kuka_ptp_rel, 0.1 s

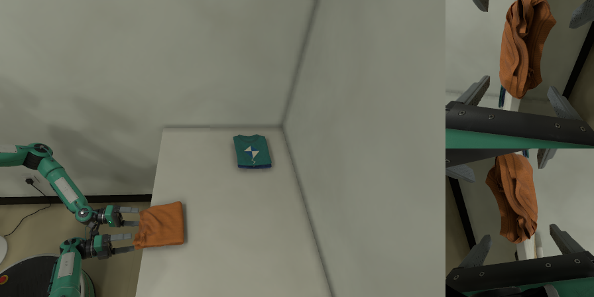R joints 69 31 -120 106 -19 -100 34, 613 -193 3, 95 -29 -12, 12 -5 99, 106. L joints 50 16 -90 84 -44 -45 14, 671 -95 -5, 88 -47 -10, -9 4 -100, 106. Torso joints 610. Base. Camera 698 -722 1018, 36 58 -73, 87 -49 4

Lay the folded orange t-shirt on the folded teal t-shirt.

R: PTP_REL {A1 0.16, A2 0.11, A3 0.31, A4 -0.91, A5 0.16, A6 1.13, A7 0.00}
L: PTP_REL {A1 0.07, A2 -0.95, A3 0.49, A4 -1.97, A5 -1.23, A6 0.79, A7 1.13}
